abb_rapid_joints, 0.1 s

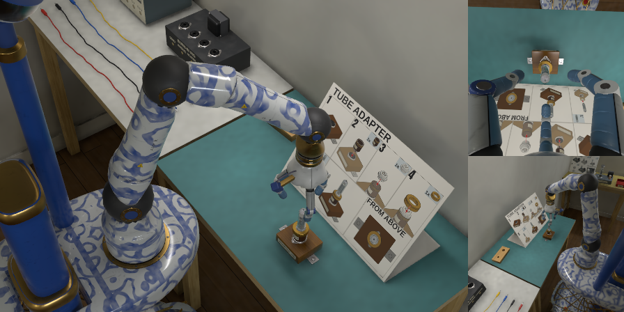R joints 20 13 -6 111 2 56 -91, 420 -171 185, -1 0 -100, 43 90 0, 79, tips 0 -48 146, 41 24 146, -41 24 147. Torso joints 527. Base. Camera -247 -885 1423, 37 55 -75, 84 -55 0
MoveAbsJ [20.2,13.0,-5.9,111.1,1.6,56.2,-91.1], vmax, fine, tool0;
g_MoveTo 79.0;
Set_thumb [0.0,-47.7,146.4];
Set_index [41.0,23.8,146.4];
Set_middle [-40.9,23.8,146.5];
Set_torso [527.2];
Set_base [0.0,0.0,0.0];

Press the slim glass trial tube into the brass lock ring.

MoveAbsJ [19.9,6.4,-6.0,112.9,0.8,61.4,-90.5], vmax, fine, tool0;
g_MoveTo 80.1;
Set_thumb [0.0,-47.6,146.3];
Set_index [41.1,24.0,146.2];
Set_middle [-41.7,24.1,146.5];
Set_base [0.2,0.0,0.0];
